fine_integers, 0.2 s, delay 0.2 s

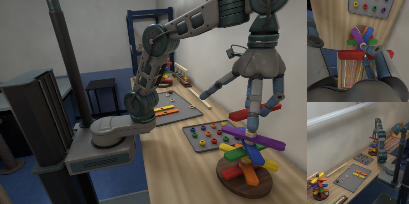R 499 -294 276, 0 0 -100, 79 -61 0, 139, tips 0 -126 136, 32 0 163, 0 32 163, -126 0 136. Base. Camera 178 -643 498, 14 90 -42, 98 -19 -8
49858,-29366,27615,-28165,-13872,-60,13946,0,-12639,13561,3242,0,16301,0,3207,16295,-12601,0,13571,0,0,0

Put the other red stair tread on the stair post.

49884,-29404,26199,-28163,-13870,-55,13594,0,-12568,13513,2868,0,16218,0,2833,16210,-12591,0,13579,1,0,-3
